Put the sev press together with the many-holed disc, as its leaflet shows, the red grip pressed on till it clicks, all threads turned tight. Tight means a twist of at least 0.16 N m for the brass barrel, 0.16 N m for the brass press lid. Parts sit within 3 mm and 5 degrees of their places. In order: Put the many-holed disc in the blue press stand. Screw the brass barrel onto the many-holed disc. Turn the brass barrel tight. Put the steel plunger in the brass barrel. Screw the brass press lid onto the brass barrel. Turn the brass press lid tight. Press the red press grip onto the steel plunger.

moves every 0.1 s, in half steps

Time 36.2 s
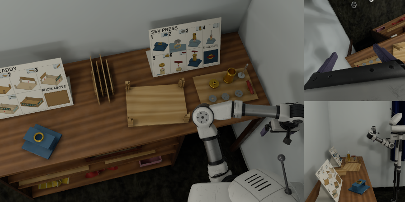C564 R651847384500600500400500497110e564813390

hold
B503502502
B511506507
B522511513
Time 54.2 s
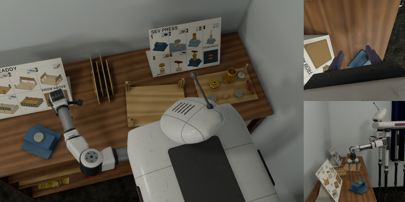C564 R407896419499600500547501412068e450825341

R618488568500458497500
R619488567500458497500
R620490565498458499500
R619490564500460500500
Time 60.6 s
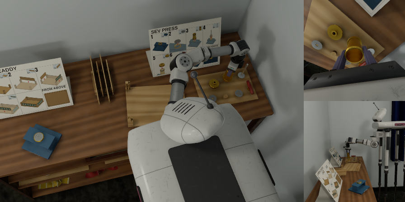C564 R623902499500600500543500590049e543827460

R401438481500468500500
R382448479499462502500
R374456475499460502500
R371462473499460502500
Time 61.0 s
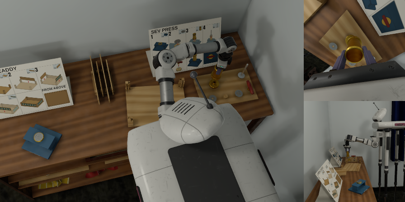C564 R602891495500600500520500598049e521816457

R371466470500460500500e380460456
R370470468500468500500
R370474468499478502500
R371476467497486500500e387494439
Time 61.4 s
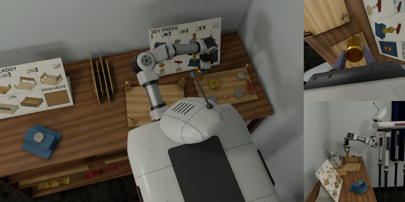C564 R576886489500600501498499600049e498808447

R372478465497486500500e386506433
R369480466500482500500e391506424
R371480464500480500500e402490412
R372482463500478500500
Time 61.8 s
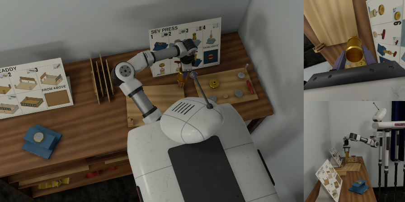C564 R550882482500600501486500599049e476809432

R373484461499476502500e419490400
R373486461499472502500e418522402
R373486458499470502500e425526397
R373488458500468500500
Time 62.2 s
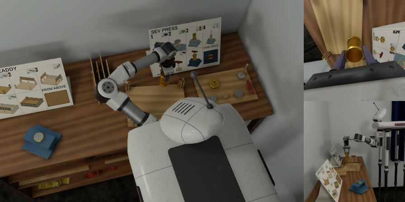C564 R525879474500600500468500595049e460811412

R374488457500466500500
R376490455500464500500
R377490454500464500500
R377492454499462502500
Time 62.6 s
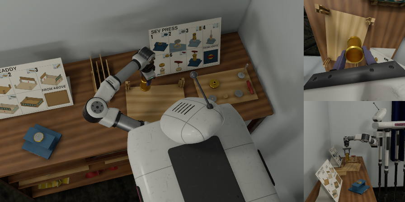C564 R500877465500600501446500584049e451810389

R378492452499460502500e486504396
R377494451500460500500e492506401
R377494451500460500500e496506405
R378496449500458500500
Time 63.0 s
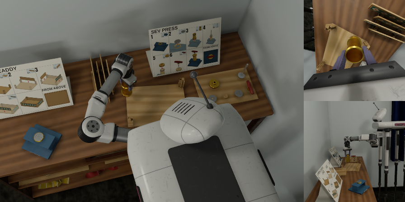C564 R475876455500600500425500567049e449811368

R379496448500458500500
R379498445500458500500
R379498445499458502500
R380500443499458502500
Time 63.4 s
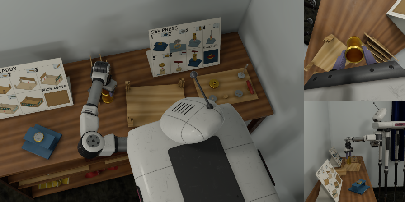C564 R454876445500600500411500545049e451811354

R380500443500460500500e509510452
R380502441500460500500e506516458
R380504441500460500500
R383506440499460502500
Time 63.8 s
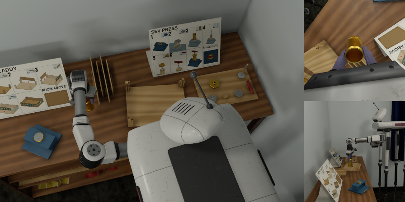C564 R426877431501600500401501515049e452814345

R384506439499460502500
R383508437500458500500
R382510435502458501500
R382516435502460501500
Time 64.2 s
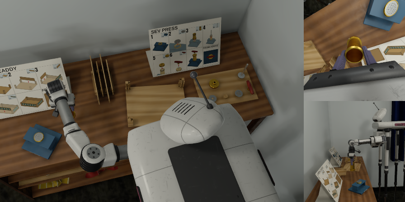C564 R403879419501600500401501486049e452816343

R387520436499460502500
R393522438500460500500
R402522443499462502500
R416524450499466502500
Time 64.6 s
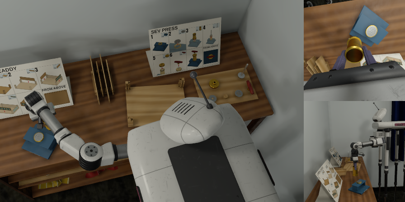C564 R382883405501600500408501460049e450821347

R434522463499474502500
R458518475500482500500
R475512487502490501500
R488504495500494503500
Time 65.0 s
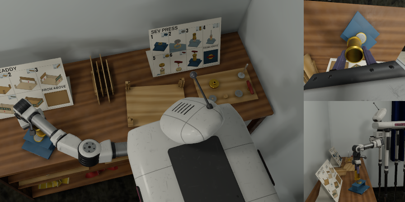C564 R372887399501600500415501447049e448825351

hold
hold
hold
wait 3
R495500493
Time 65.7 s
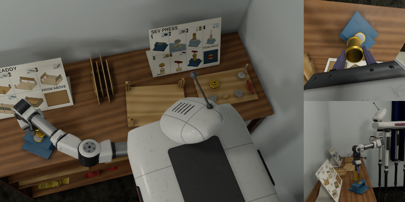C564 R371887399500600500415500447049e448825351

R488502487
R481506479
R478510476
R484514481
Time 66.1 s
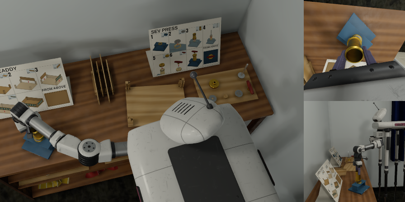C564 R368889395500600500415500447049e447827352

R492516491
R498514499500500500500
R500512500
R500506500
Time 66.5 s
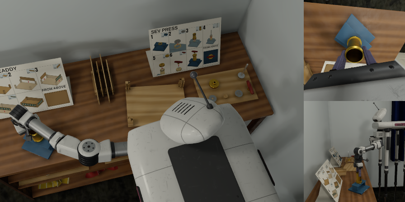C564 R367892394500600500415500447048e447828352

hold
hold
R499502502501516498500
R499500502501538498500
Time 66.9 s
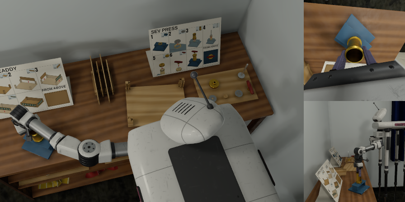C564 R367892394499600500414499449049e447829352

R499500504500572500500
R497500503500602500500
R497500503500618500500
R499500502502622501500
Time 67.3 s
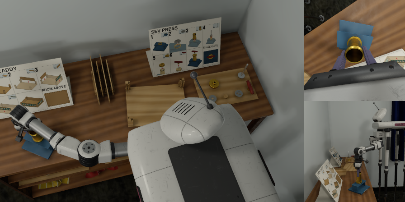C564 R367892394500600500400500508049e447830352

R499500502502622501500
R499500502502622501500
R497500503502622501500
R497498503502622501500
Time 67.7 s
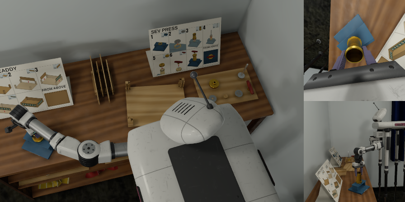C564 R367892394500600499439501580049e447831352

R499498502502622501500
R499498502503620503500
R499498502503620503500
R499498502504620501500
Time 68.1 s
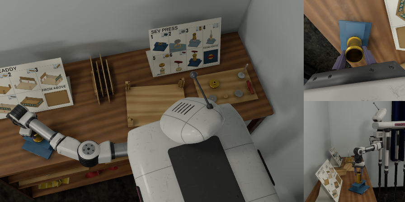C564 R367892394500600499508501600049e446832352

R499498502503622500500
R499498502503622500500
R499498502503620500500
R499498502503620500500
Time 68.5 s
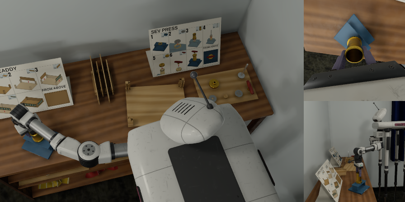C564 R367892394500600499585501553049e446833352

R499498502503620500500
R499498502503622500500
R499498502503622500500
R499496502503622500500
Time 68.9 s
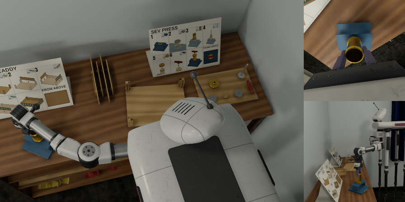C564 R367892394500600499596500472049e447833351

R499496502503620500500
R499496502502620501500
R497496500502620501500
R497496500502620501500
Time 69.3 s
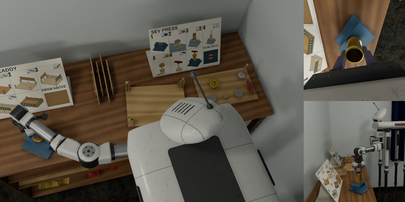C564 R367892394500600500553500415049e446834351

R496496502502612501500
R497498503502598501511
R497498503502560501500
R497498503502526501500
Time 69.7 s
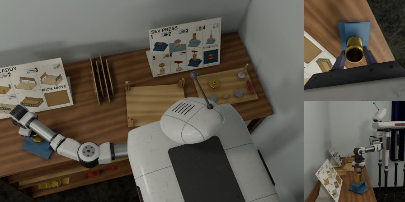C564 R367892394500600499481499402058e446835352

hold
hold
hold
hold
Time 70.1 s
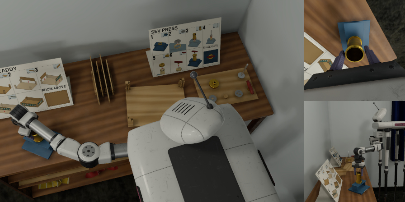C564 R367892395500600500479500402060e446835352

R500500500500482500500
R500500500500462500500
R500500500500430500500
R500500500500406500500
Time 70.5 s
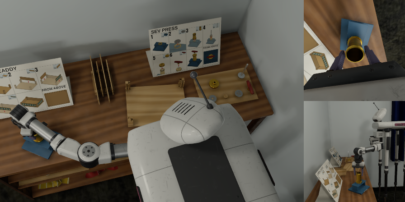C564 R367892395500600500512500401060e446834352

R500500500501390498500
R501500498500388497500
R501500498500388497500
R500498500498388499500
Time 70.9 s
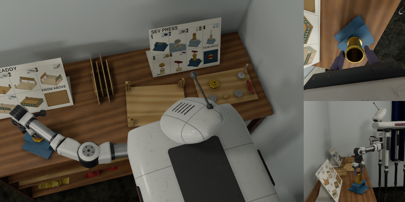C564 R367892394500600500578500437060e446834352

R500500500500386500500
R500500500500386500500
R500502500498388499500
R499500502498388499500
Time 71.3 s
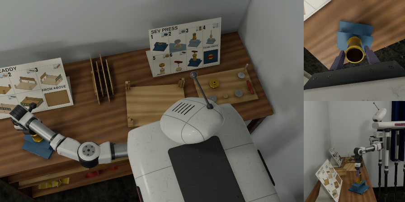C564 R367892394500600500600500501060e446833352

R499500502500388500500
R500500500500388500500
R501500498500388500500
R500500500498388499500
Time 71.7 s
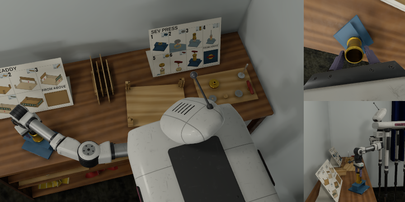C564 R367892394500600500571500570060e446832352

R500500500498386499500
R500498500501386498500
R500500500500388500500
R501500498500388500500
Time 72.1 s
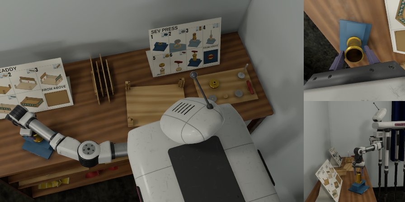C564 R367892394500600500492500600060e447831352

R500500500498388499500
R500500500498386499500
R499500502498388499500
R500500500500388500500
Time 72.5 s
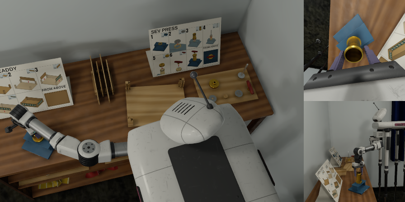C564 R367892394500600500424500565060e447830352

R500500500500388500500
R500500500500386500500
R500500500500388497500
R500500500500388497500
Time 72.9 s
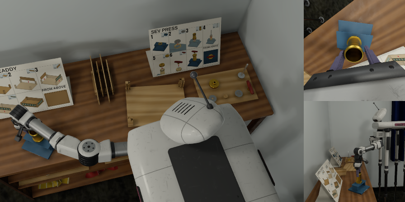C564 R367892394500600500400500493060e447829353

R500500500498396499500
R500500500500410500500
R501500498500444500500
R501500498500476500500
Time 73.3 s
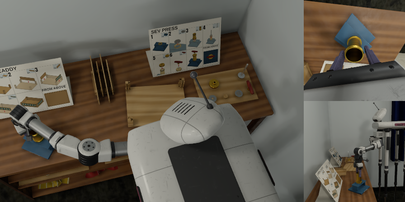C564 R367892394500600500416500445060e447828353

hold
R500500500500500500478
hold
hold
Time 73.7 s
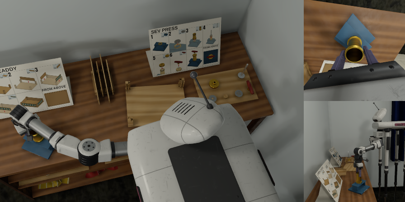C564 R367892394500600500417500444049e447828353

hold
hold
hold
R500500500500504500500
R500500500500518500500
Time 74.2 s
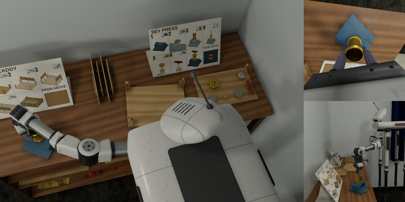C564 R367892394500600500416500445049e447828353

R500502500500536500500
R500502500500568500500
R499502502502594501500
R499502502502610501500
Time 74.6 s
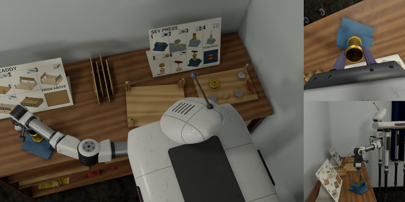C564 R367892394500600500400500493049e447828353

R499502502502612501500
R499500502502612501500
R497500500502612501500
R497500500502612501500
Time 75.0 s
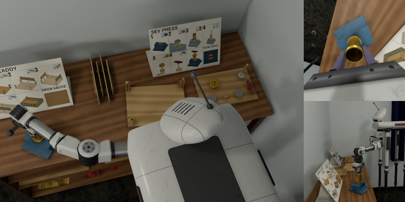C564 R367892394501600499424501565049e447830353

R497500500503614503500
R496500502503614503500
R496500502503612503500
R496500502503612503500
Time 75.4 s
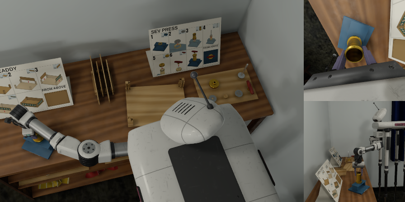C564 R367892394501600499491501600049e446831353

R497500503503612503500
R497500503504614501500
R497500503504614501500
R497500503503612500500
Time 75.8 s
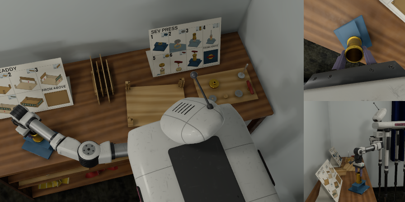C564 R367892394500600499556501583049e447832352

R497500503503612500500
R497500503503612500500
R497500503503614500500
R497498503503614500500
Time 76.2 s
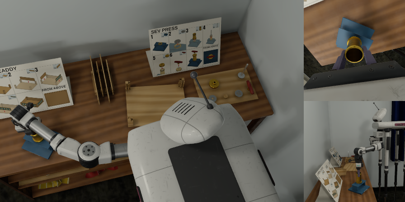C564 R367893394500600500599500510049e447833351

R497498503502614501500
R497498503502612501500
R497498503502612501500
R497498503502612501500
